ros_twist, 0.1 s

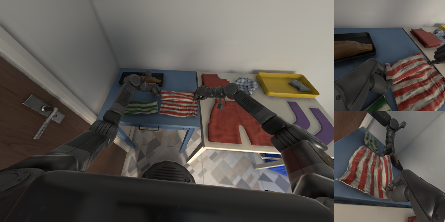R 563 -142 795, 20 26 -94, 32 89 31, 0, tips 13 43 124, 16 53 126, 6 45 63, -10 43 56, -22 42 51. L 567 83 794, -33 -66 -68, -94 15 31, 0, tips 14 -44 122, 17 -53 124, 7 -45 62, -10 -43 56, -22 -42 51. Base. Head 5 55. Camera 83 6 1373, 54 5 -84, 9 -100 0

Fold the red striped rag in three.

right_twist: {linear: {x: 0.004, y: -0.001, z: 0.001}, angular: {x: 0.00, y: 0.00, z: 0.00}}
right_gripper: {position: 0.000}
right_thumb: {thumb_x: 0.000, thumb_y: 0.000, thumb_z: 0.000}
right_index: {index_x: 0.000, index_y: 0.000, index_z: 0.000}
right_middle: {middle_x: 0.000, middle_y: 0.000, middle_z: 0.000}
right_ring: {ring_x: 0.000, ring_y: 0.000, ring_z: 0.000}
right_little: {little_x: 0.000, little_y: 0.000, little_z: 0.000}
left_twist: {linear: {x: 0.000, y: 0.000, z: 0.000}, angular: {x: 0.00, y: 0.00, z: 0.00}}
left_gripper: {position: 0.000}
left_thumb: {thumb_x: 0.000, thumb_y: 0.000, thumb_z: 0.000}
left_index: {index_x: 0.000, index_y: 0.000, index_z: 0.000}
left_middle: {middle_x: 0.000, middle_y: 0.000, middle_z: 0.000}
left_ring: {ring_x: 0.000, ring_y: 0.000, ring_z: 0.000}
left_little: {little_x: 0.000, little_y: 0.000, little_z: 0.000}
cmd_vel: {linear: {x: 0.000, y: 0.000}, angular: {z: 0.00}}
head: {pan: 0.00, tilt: 0.00}
